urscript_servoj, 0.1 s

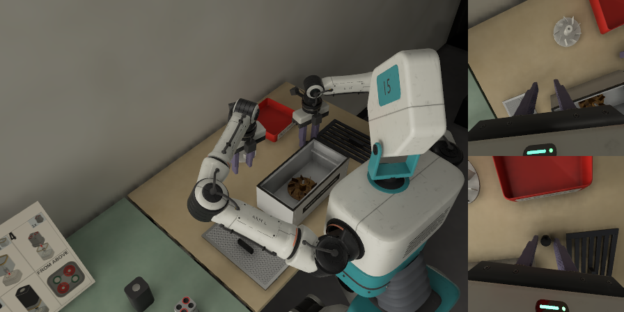R joints 100 37 -97 92 -82 89 -118, 497 -180 23, 0 0 -100, -13 -99 0, 42. L joints 119 35 -100 97 107 -89 54, 484 146 137, 14 -1 -99, -11 -99 0, 42. Torso joints 214. Base. Camera -262 704 1147, 57 -40 -72, -62 -78 -5
servoj([1.7532, 0.6451, -1.6922, 1.6047, -1.4298, 1.5555, -2.0636]) # right
rq_move(172) # right
servoj([2.0730, 0.6051, -1.7466, 1.6871, 1.8730, -1.5588, 0.9420]) # left
rq_move(171) # left
set_torso([0.214])
set_base([0.000, 0.000, 0.0000])

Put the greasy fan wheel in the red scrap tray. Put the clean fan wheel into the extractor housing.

servoj([1.8087, 0.6348, -1.6548, 1.5762, -1.3831, 1.6264, -2.0751]) # right
servoj([2.0255, 0.4802, -1.7288, 1.5246, 1.8222, -1.5232, 0.8497]) # left
